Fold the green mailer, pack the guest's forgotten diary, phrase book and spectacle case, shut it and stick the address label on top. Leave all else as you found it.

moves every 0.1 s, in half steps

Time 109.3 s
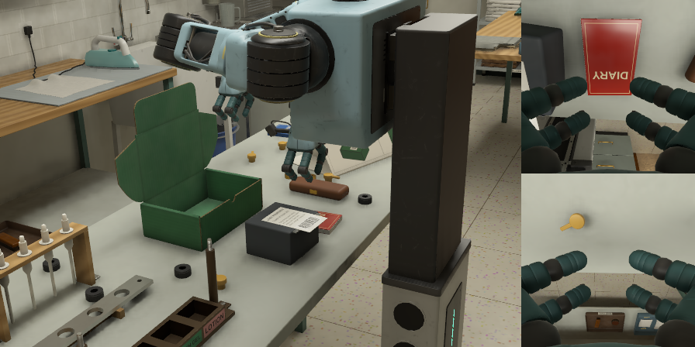C521 R476626696500600500453500412033t519476609i519525610m481525609r481476610e545545672 L518633600502600500543499590033t519525609i519475609m481475609r481525609e461547559

hold
R504498497
hold
hold
hold
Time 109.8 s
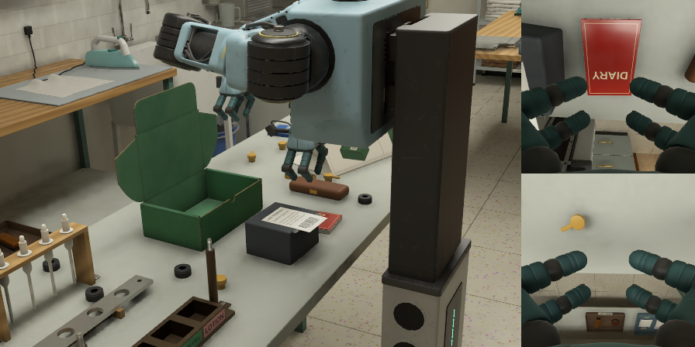C521 R476626696500600500453500412033t519476609i519525610m481525609r481476610e545545672 L518633600502600500543499590033t519525609i519475609m481475609r481525609e461547559

Lt500500501m500500501
Lt500505507i500495507m500495507r500505507
Lt500517517i500482517m500482517r500518517
Lt500530520i500468521m500468521r500532521
Lt500534515i500468516m500468516r500532516
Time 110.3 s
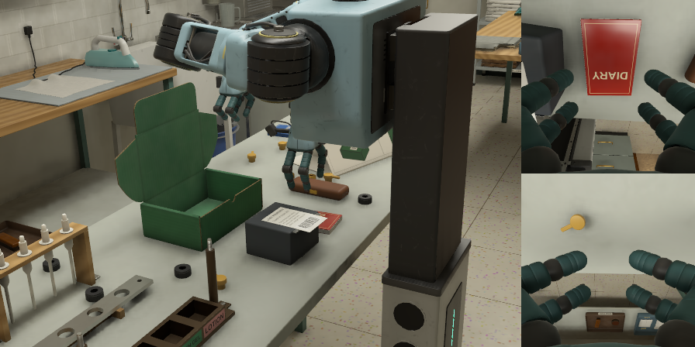C521 R476626696500600500453500412033t519476609i519525610m481525609r481476610e545545672 L518633600502600500543499590076t519547628i519455628m481455628r481546627e461547559

Lt500523507i500473507m500473507r500527507
hold
Lt500505500r500507500
hold
Rt500499501m500500501 Lt500502499
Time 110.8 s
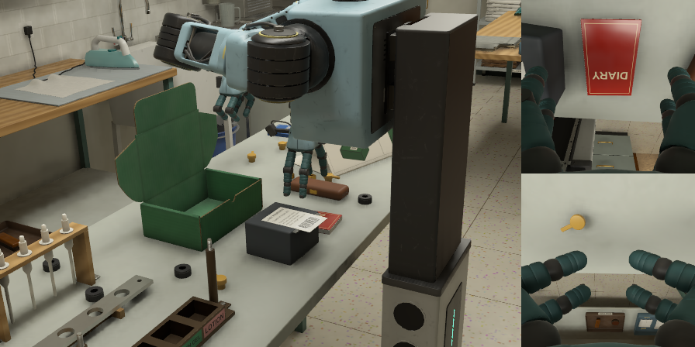C521 R476626696500600500453500412033t519476609i519525610m481525609r481476610e545545672 L518633600502600500543499590112t519566632i519434631m481434631r481566631e461547559

Rt500495507i500505506m500505507r500495506
Rt500483517i500518517m500518518r500482517
Rt500470520i500532521m500532521r500468521
Rt500466514i500533516m500532516r500467516
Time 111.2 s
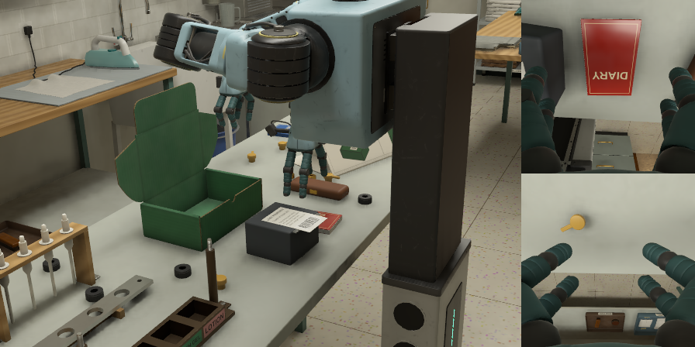C521 R476626696500600500453500412076t519453628i519545628m481545628r481455628e545545672 L518633600502600500543499590112t519566631i519434631m481434631r481566631e461547559

Rt500477507i500527507m500527507r500473507
hold
Rt500495500
hold
L502500496t500495500i500505500m500505500r500495500
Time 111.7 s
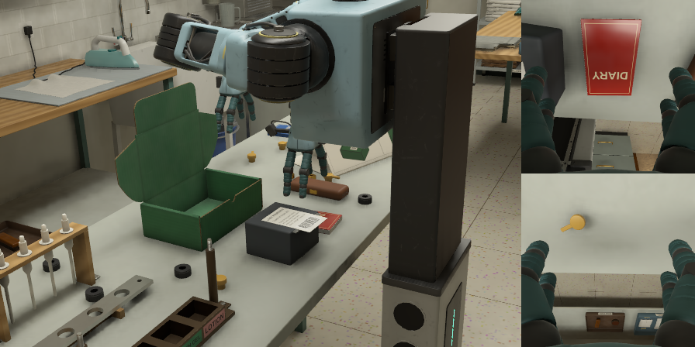C521 R476626696500600500453500412112t519435631i519566631m481566631r481434631e545545672 L518633600502600500543499590112t519566631i519434631m481434631r481566631e461547559

Re496504500 L509508495e504518502
L517518494500500502500t500495500i500505500m500505500r500495500e507534505
L519530494t500496500i500505500m500505500r500496500e508554503
L519540496t500496501i500506502m500506502r500494502e510564501
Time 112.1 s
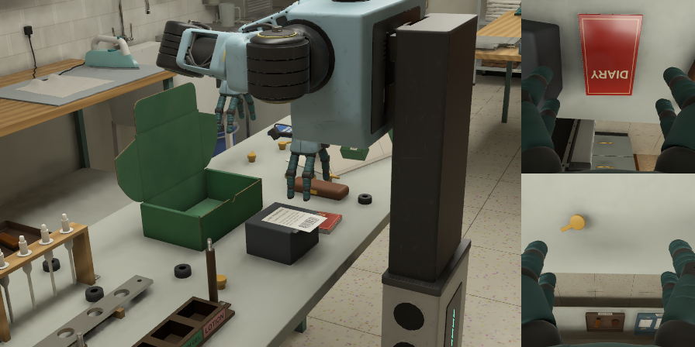C521 R476626696500600500453500412112t519434631i519566631m481566631r481434631e545546672 L520636599501600500543500590104t519560631i519440631m481440631r481560631e462552559

L513554496502500502500t500487502i500519503m500520503r500481503e509578495
L506564497t500496501i500505501m500506501r500495501e508586487
L502566496t500491501i500514501m500514501r500486501e508584483
L500562496t500506498i500491497m500491497r500508497e508574481
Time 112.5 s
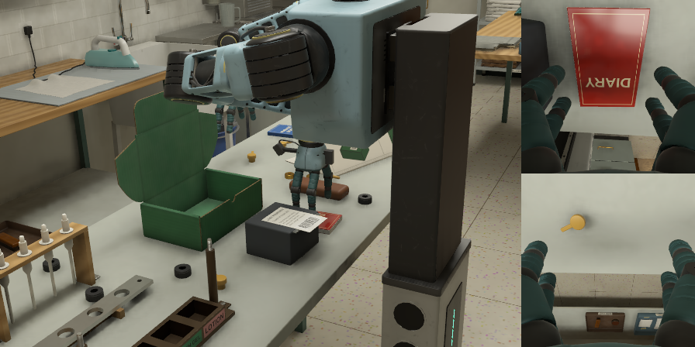C521 R476626696500600500453500412112t519434631i519566631m481566631r481434631e545546672 L522646599500600500543500590085t519552633i519451633m481451633r481550633e463565558

L500556496m500491498e510566481
L500548496e510558481
L502530496i500495499e510540487
Lt500501500r500503500
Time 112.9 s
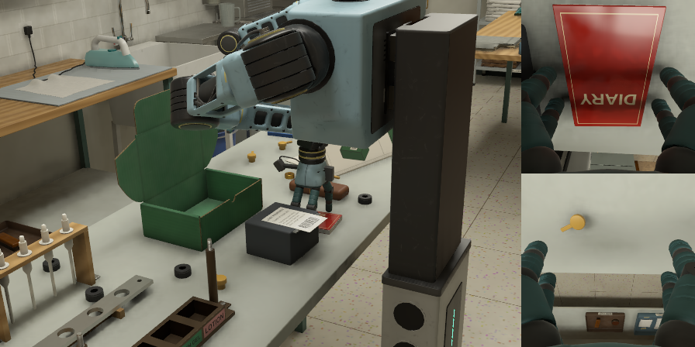C521 R476626696500600500453500412112t519434631i519566631m481566631r481434631e545546672 L522655599500600500543500590098t519557631i519443631m481443631r481557631e465576554

hold
L500500498
hold
Lt500493500i500506500m500505500r500494500
Lt500487500i500512500m500511500r500488500
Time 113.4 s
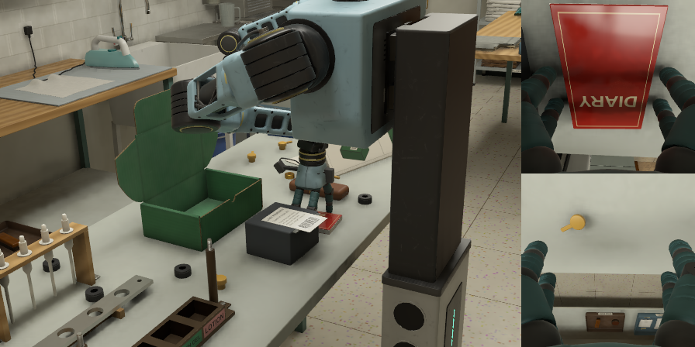C521 R476626696500600500453500412112t519434631i519566631m481566631r481434631e545546672 L522656599500600501543499590094t519555631i519444631m481445631r481556631e465576554

Li500512500m500511500
Lt500495500i500511500m500511500r500489500
Lt500501500i500499500m500499500r500496500
Lt500494501i500506501m500505501r500495501
Lt500487500i500516500m500515500r500484500
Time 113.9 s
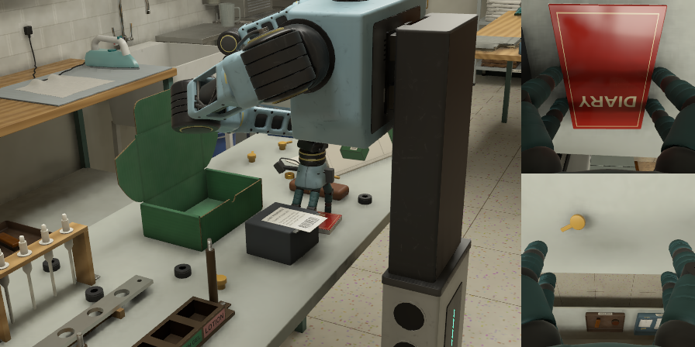C521 R476626696500600500453500412112t519434631i519566631m481566631r481434631e545546672 L522656599500600501543499590082t519548631i519450631m481450631r481548631e465576554

Lt500480500i500528499m500527499r500474499
Lt500481499i500530498m500529498r500473498
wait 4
L500498496
hold
hold
hold
L500468498
L498438498
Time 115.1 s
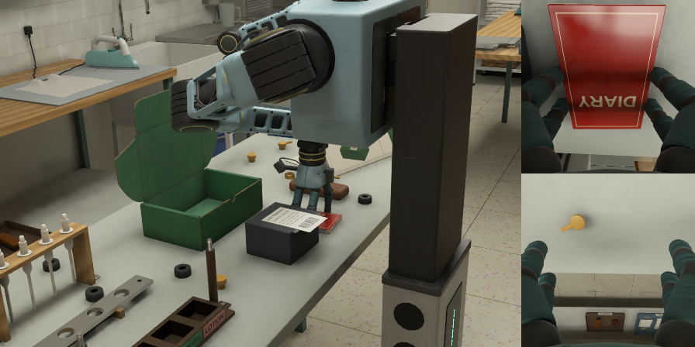C521 R476626696500600500453500412112t519434631i519566631m481566631r481434631e545546672 L522655599500600501543499590079t519546631i519451631m481451631r481547631e465576554

L496410501500498500500
L487400504500496500500
L471402504498484500500
L449412504498470500500
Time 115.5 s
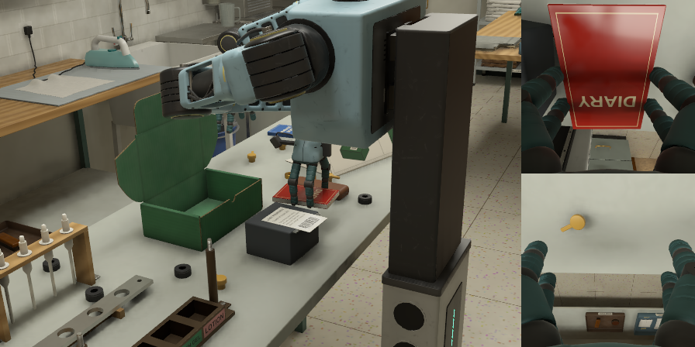C521 R476626696500600500453500412112t519434631i519566631m481566631r481434631e545546672 L520638600500600501540499592079t519546631i519451631m481451631r481547631e460569554

L425432501500452500500
L404450498500436500500
L390464494500426500500
L386470494500422500500
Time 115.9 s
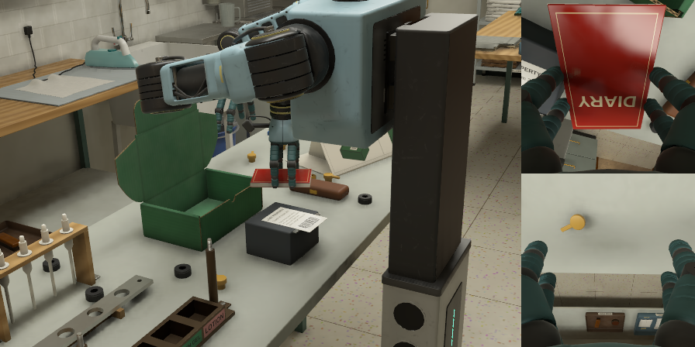C521 R476626696500600500453500412112t519434631i519566631m481566631r481434631e545546672 L505628600501600501507499600079t519546631i519451631m481451631r481547631e451565546

L387476498500420500500
L391482502498420502500
L397488505498420500500
L400494510500420500500
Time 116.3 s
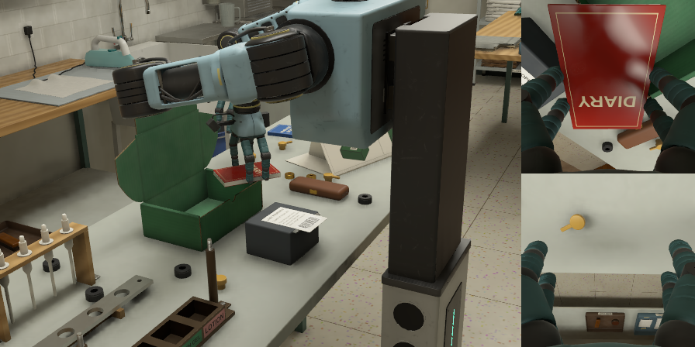C521 R476626696500600500453500412112t519434631i519566631m481566631r481434631e545546672 L485625601501600500460500591079t519546631i519451631m481451631r481547631e444563536

L402500512500420502500
L405506514500424502500
L411520515500436502500
L424536515500450500500
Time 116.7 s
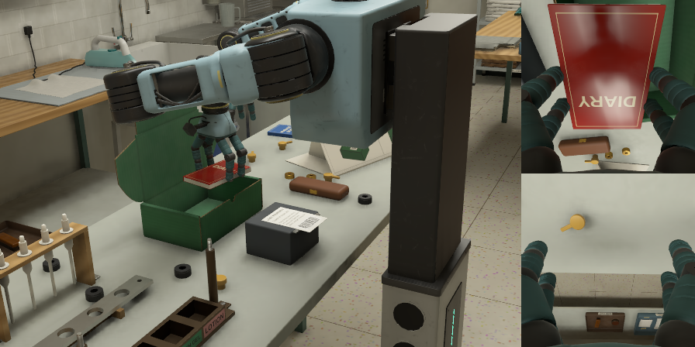C521 R476626696500600500453500412112t519434631i519566631m481566631r481434631e545546672 L468626604501600500423501564079t519546631i519451631m481451631r481547631e442564532

L444556511502468502500
L467572508502482502500
L486582502
L496586500
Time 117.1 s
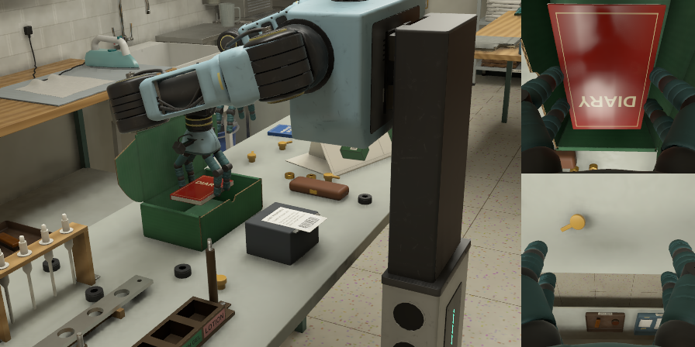C521 R476626696500600500453500412112t519434631i519566631m481566631r481434631e546546672 L460638606500600500414500551079t519546631i519451631m481451631r481547631e444569532

L502580498
L502572498
L502558498
L502544496
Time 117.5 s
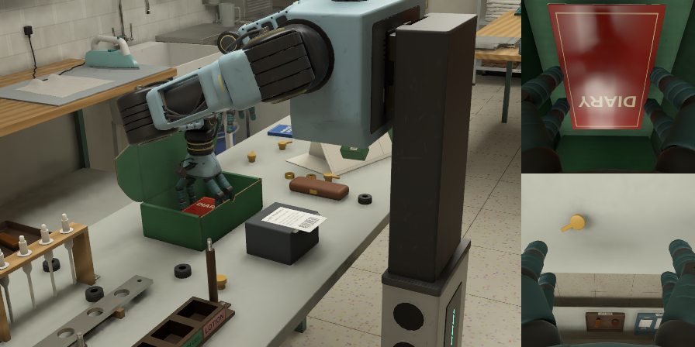C521 R476626696500600500453500412112t519434631i519566631m481566631r481434631e546545672 L460651606500600500414500552079t519546631i519451631m481451631r481547631e447574534

L502526496
hold
hold
hold
L500496496t500486500i500522500m500522500r500481500
